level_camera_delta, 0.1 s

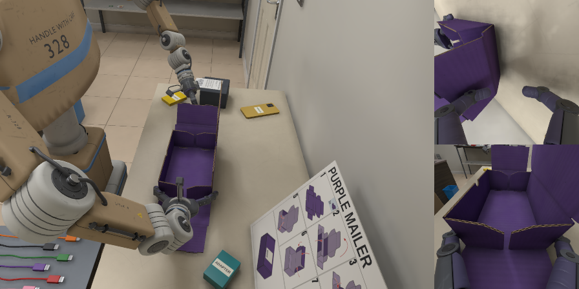R -50 671 556, 5 47 88, 100 0 -5, 126, tips 0 -84 141, 0 86 140. L -24 642 875, 36 61 -70, 4 74 67, 49, tips 0 33 131, 0 -33 131. Base. Camera 702, 4 66 75, 100 -6 0

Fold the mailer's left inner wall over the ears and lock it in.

R500500500500500500500t500505502i500493503 L497480466500500499501t500500500i500500500 B500500500
